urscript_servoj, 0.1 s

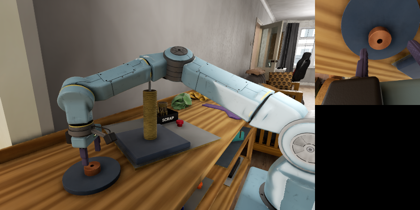R joints 10 66 72 90 -90 88 16, 564 259 71, -1 0 -100, 51 -86 0, 70. Torso joints 434. Camera 127 489 361, 58 -77 -26, -80 -60 0
servoj([0.1748, 1.1489, 1.2506, 1.5707, -1.5717, 1.5294, 0.2714])
rq_move(6)
set_torso([0.434])

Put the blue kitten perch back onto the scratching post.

servoj([0.1755, 1.1583, 1.2431, 1.5770, -1.5766, 1.5160, 0.2821])
